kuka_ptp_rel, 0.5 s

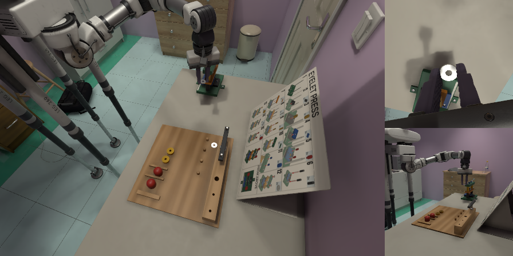R joints -63 104 85 104 75 91 21, 722 77 173, 0 -1 -100, -89 -46 0, 21. Torso joints 609. Base. Camera 851 -489 639, -19 56 -81, 97 26 -5

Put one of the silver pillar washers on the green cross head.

PTP_REL {A1 -7.52, A2 -0.96, A3 -1.54, A4 -6.59, A5 0.80, A6 3.16, A7 14.14}
GRIP(0.0)
